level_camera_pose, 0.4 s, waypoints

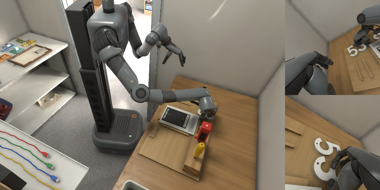R 406 862 680, 0 100 0, 75 0 67, 12, tips 17 26 108, 26 64 109, 6 44 73, -13 40 64. L 201 631 919, 0 100 0, -99 0 12, 96, tips 17 13 122, 29 -106 123, 6 -107 125, -18 -107 121. Base. Camera 875, 1 71 71, 100 -1 0
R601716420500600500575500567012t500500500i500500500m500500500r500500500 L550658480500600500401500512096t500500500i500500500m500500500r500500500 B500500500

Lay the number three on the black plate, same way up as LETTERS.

R600708420500600500575500567000t501503498i500497498m500500495r500500495
